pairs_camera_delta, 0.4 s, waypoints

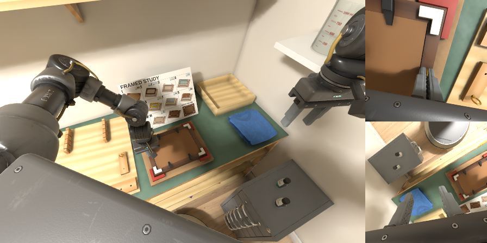R 296 -2 392, 0 62 79, -100 7 -5, 50. L -165 163 768, 0 61 79, -93 28 -22, 3. Base. Head 20 52. Camera 769, 0 -62 -79

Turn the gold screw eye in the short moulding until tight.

R: position x=+0 y=+0 z=+0 | L: position x=-1 y=+0 z=+0 grip=+29 | base forward=+0 left=+0 turn_left=+0.0 | head pan=-0.1 tilt=+0.0
